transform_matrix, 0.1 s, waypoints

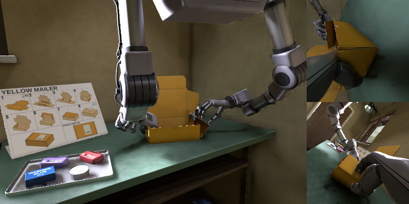R 311 -197 851, 10 58 -81, 13 80 59, 35, tips 15 22 125, 23 71 125, 5 74 126, -13 72 122, -33 73 109. L 389 87 792, 73 2 -69, 7 99 10, 7, tips 14 -36 124, 21 -58 124, 5 -58 125, -12 -57 122, -30 -55 109. Base. Camera -532 334 1109, 94 -29 -17, -30 -95 -3
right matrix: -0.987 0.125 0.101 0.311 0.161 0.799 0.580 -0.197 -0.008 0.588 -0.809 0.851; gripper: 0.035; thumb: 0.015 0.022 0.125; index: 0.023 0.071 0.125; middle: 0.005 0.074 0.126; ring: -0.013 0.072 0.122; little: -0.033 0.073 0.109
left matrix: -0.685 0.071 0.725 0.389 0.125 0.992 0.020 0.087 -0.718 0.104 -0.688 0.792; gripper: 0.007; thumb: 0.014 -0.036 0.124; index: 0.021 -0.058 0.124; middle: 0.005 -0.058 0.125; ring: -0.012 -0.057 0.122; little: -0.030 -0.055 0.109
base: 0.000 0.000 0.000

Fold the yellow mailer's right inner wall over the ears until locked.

right matrix: -0.987 0.138 0.079 0.317 0.159 0.873 0.462 -0.146 -0.005 0.468 -0.883 0.861; gripper: 0.046; thumb: 0.015 0.016 0.125; index: 0.023 0.077 0.125; middle: 0.005 0.083 0.126; ring: -0.013 0.078 0.122; little: -0.035 0.078 0.109
left matrix: -0.654 0.068 0.753 0.386 0.124 0.992 0.018 0.086 -0.746 0.105 -0.657 0.788; gripper: 0.000; thumb: 0.015 -0.043 0.122; index: 0.021 -0.057 0.124; middle: 0.005 -0.057 0.125; ring: -0.012 -0.055 0.121
base: -0.001 0.000 0.000
